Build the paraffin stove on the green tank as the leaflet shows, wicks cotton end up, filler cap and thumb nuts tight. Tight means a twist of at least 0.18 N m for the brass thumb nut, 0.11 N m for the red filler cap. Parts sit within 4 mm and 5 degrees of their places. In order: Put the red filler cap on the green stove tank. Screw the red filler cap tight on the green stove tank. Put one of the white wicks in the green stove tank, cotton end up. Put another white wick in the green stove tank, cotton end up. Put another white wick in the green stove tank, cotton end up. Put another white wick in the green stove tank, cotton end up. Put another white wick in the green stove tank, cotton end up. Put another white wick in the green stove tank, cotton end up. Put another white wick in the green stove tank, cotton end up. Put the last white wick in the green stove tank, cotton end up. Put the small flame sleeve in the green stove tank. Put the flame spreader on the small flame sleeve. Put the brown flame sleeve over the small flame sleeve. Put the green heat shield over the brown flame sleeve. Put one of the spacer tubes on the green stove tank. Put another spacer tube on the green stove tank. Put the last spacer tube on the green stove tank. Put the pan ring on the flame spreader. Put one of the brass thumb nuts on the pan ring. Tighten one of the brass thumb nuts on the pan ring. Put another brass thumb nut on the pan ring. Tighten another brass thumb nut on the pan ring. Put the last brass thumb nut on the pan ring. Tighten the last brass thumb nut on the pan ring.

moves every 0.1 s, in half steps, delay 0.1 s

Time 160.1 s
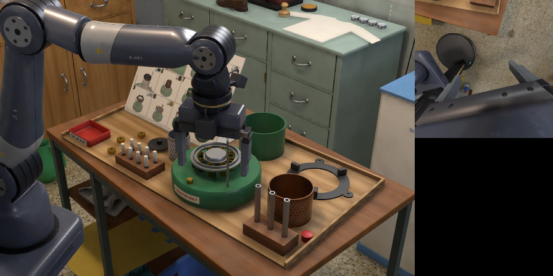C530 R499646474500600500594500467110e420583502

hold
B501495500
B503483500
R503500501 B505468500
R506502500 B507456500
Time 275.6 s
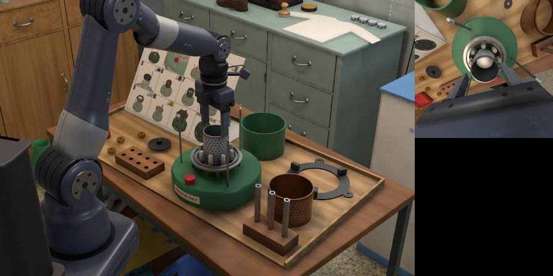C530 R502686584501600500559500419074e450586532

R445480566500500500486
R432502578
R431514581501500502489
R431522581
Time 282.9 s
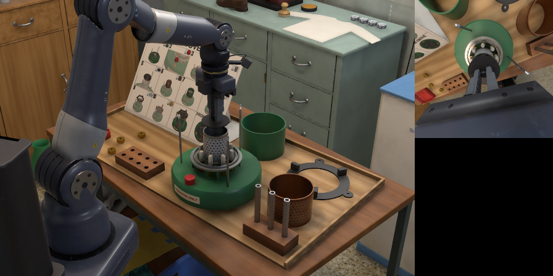C530 R502680583500600500559500419015e448584530

hold
R501510497
R502520499
R500524500
R500526500
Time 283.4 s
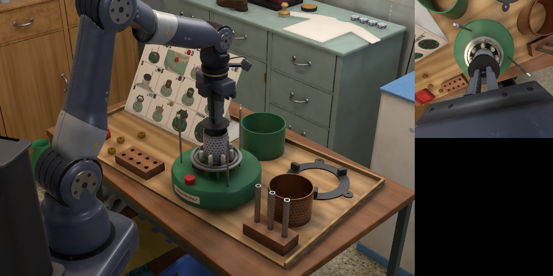C530 R503682583500600500559500419015e448585531

R500522500
R499514498
R499506498
hold
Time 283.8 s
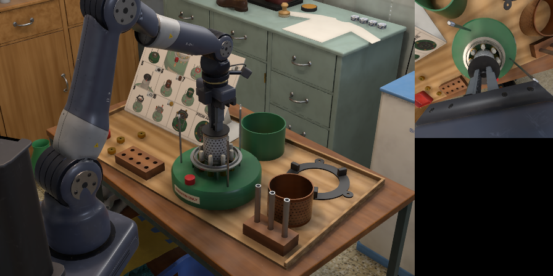C530 R503687583500600500559500420015e450586532

hold
R499498498
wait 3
R500500500500500500514
R500500500500500500509
hold
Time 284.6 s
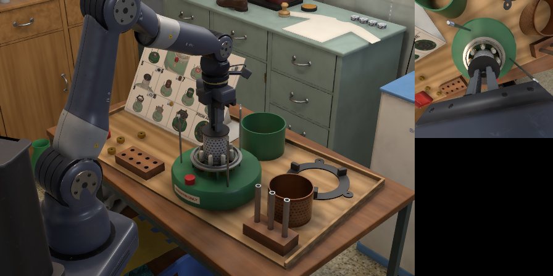C530 R503687583500600500559500419023e450586532

hold
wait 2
R499486498
R499472498
R507456496
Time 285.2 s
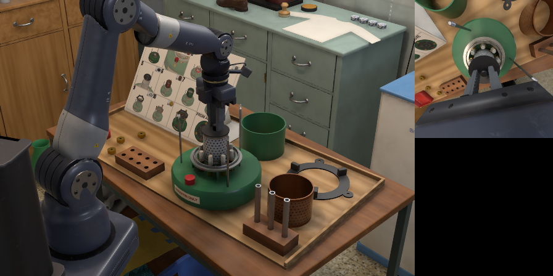C530 R503684583500600500559500419024e449585531

R515452489500500500503
R538474475
R559504462500500500495
R574528456
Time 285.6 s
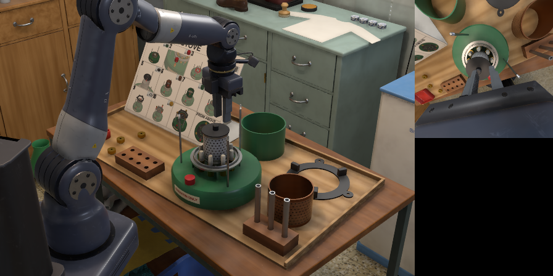C530 R509678579500600500559500420027e449585529

R578540454500500500494
R576546455500500500504
R573550454
R571552454
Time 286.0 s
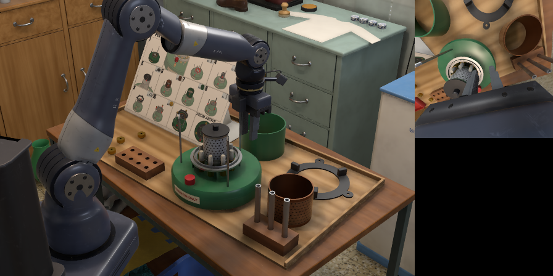C530 R527689568499600500559501420025e463591530

R567552460
R554554466
R540550475
R521538487
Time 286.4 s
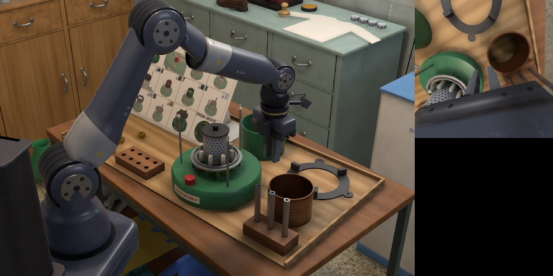C530 R539699561499600500559501420021e472596530

R507524496
R499512498
hold
hold
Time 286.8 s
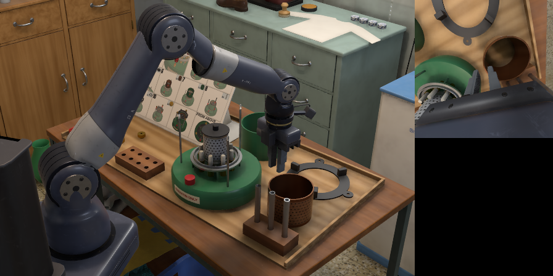C530 R541704560500600500559500420021e477599531

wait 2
R499514498
R499530496499502498500
R499540496
R497540499
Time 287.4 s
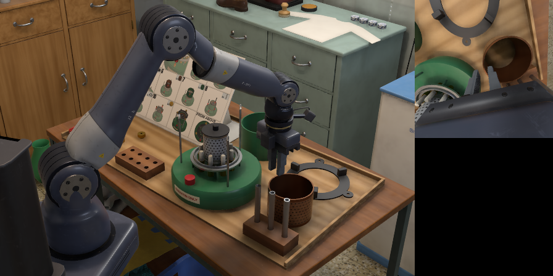C530 R541708560500600500559500419021e478600531

R499532498
R499522498
R500512500500500500500
hold
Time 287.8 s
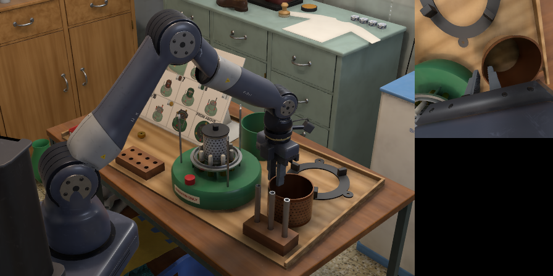C530 R541715560500600500559499419021e481603533

R498498501
R497498499500500500479
hold
hold
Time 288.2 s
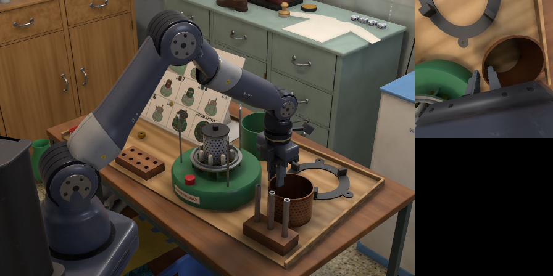C530 R541716560500600499559499419012e481603533

hold
hold
hold
hold
hold
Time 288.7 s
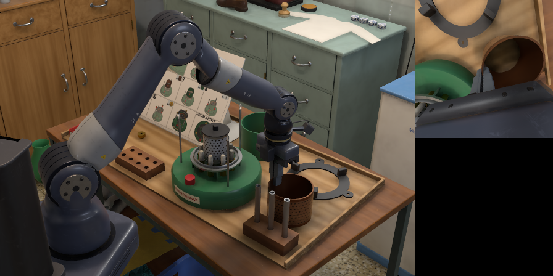C530 R541716560500600500559500419003e481603533

R498482501
R498464501
R495436506
R492414513
R486404523
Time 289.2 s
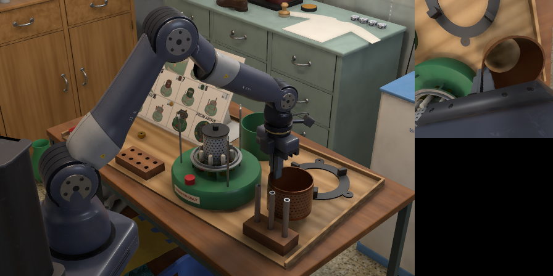C530 R540708560500600500559500419003e477600532

R479406532
R469410541
R462414546
R454420548
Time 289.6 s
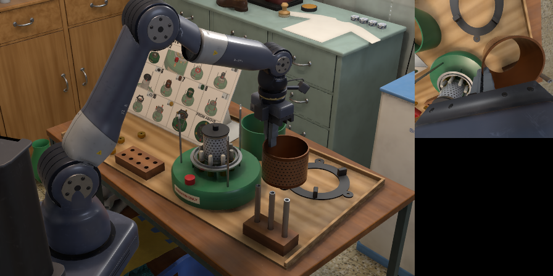C530 R536688567500600500559499419003e468594531

R447426552
R441434552
R437438552
R428444550
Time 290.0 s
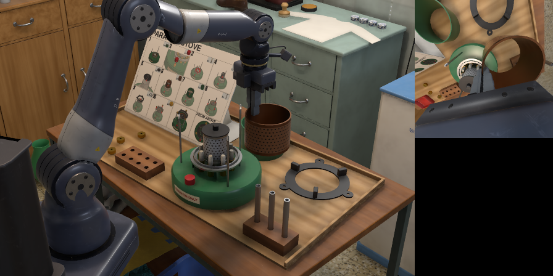C530 R525671579501600499559499419003e459589532

R423452548501498502500
R415460544
R412472539
R421496527
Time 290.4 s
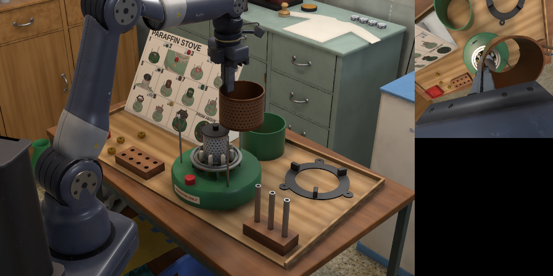C530 R508661590500600499559500419003e449585532

R436518516
R461524508
R484520501
R496512499
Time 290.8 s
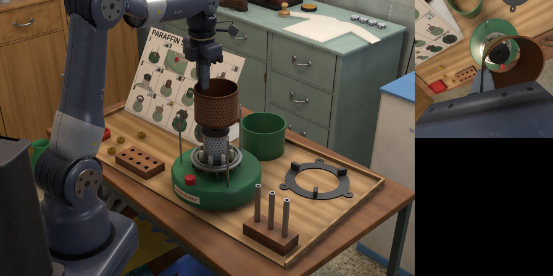C530 R494663594500600500559500419003e443583531

R499504498
hold
hold
hold
R501512497
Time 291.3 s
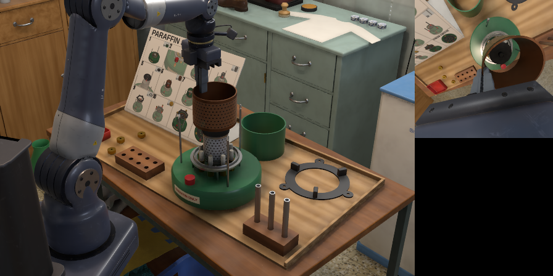C530 R494665594500600500559500420003e443583531

R501526497
R501540497499500498500
R501548497
R501548497
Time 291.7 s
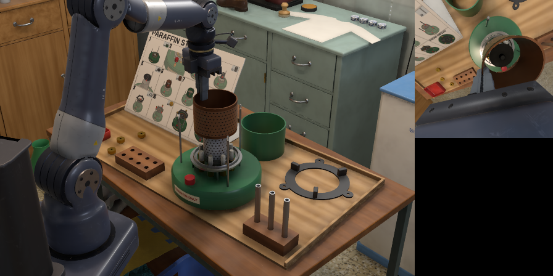C530 R494671594500600500559499420003e444584532

R502546499
R499542498
R499540498
R501534497
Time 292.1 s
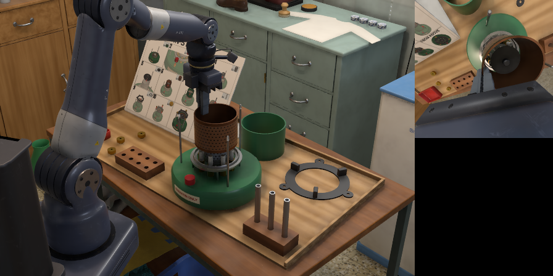C530 R494682594500600500559499420003e446585535

R501530497
R499528498
R499524498
R499520498
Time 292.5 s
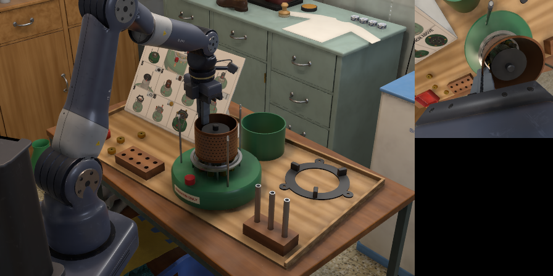C530 R494690594500600500559499420003e448587538

R499516498
R499508498
hold
hold
R499502498500502500515
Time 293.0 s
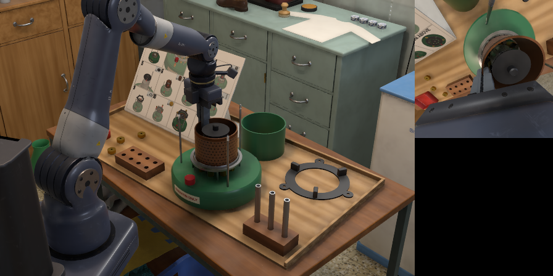C530 R494692594501600500559499420003e449588539

R499502498500502500507
hold
hold
hold
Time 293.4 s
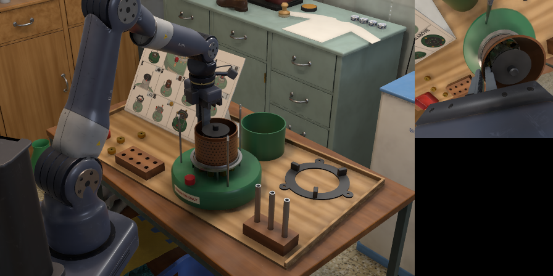C530 R494692594500600500559499419010e449588539

hold
R500482500
R500464500
R502450506
R507444517500500500505
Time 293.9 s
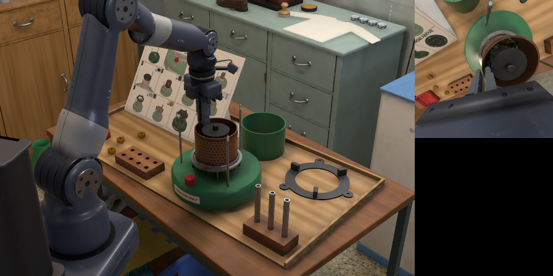C530 R494687594500600500559499419010e448587537

R522458543500502500500
R538482568500506500500
R556506577500506500500
R569520571500508500500
